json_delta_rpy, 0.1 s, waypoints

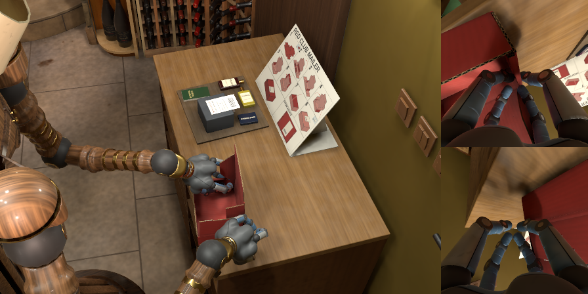R 630 -148 892, 63 42 -66, 9 80 59, 16, tips 0 -21 178, 18 2 178, -5 15 177, -21 0 179. L 635 84 868, 70 0 -72, -16 98 -15, 28, tips 0 26 181, 18 5 177, 0 -21 179, -21 1 179. Base. Camera 224 -901 2329, 24 59 -77, 93 -38 0

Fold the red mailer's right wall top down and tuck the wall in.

{"right": {"position": {"x": 1.7, "y": -2.5, "z": -2.0}, "rotation": {"roll": -1.6, "pitch": 0.6, "yaw": 0.2}, "grip": 0.20, "thumb": {"thumb_x": 0.0, "thumb_y": 0.1, "thumb_z": -0.1}, "index": {"index_x": 16.0, "index_y": 0.4, "index_z": 6.0}, "middle": {"middle_x": 14.6, "middle_y": 24.0, "middle_z": 5.8}, "ring": {"ring_x": 0.2, "ring_y": 0.0, "ring_z": 0.0}}, "left": {"position": {"x": -2.3, "y": -10.1, "z": -9.3}, "rotation": {"roll": -1.3, "pitch": 1.4, "yaw": -0.7}, "grip": 0.06, "thumb": {"thumb_x": 0.0, "thumb_y": -18.0, "thumb_z": -8.0}, "index": {"index_x": 1.9, "index_y": -4.4, "index_z": 1.5}, "middle": {"middle_x": -0.1, "middle_y": 0.0, "middle_z": 0.0}, "ring": {"ring_x": 13.0, "ring_y": -4.0, "ring_z": -6.0}}, "base": {"forward": 0.1, "left": 0.4, "turn_left": 0.1}}
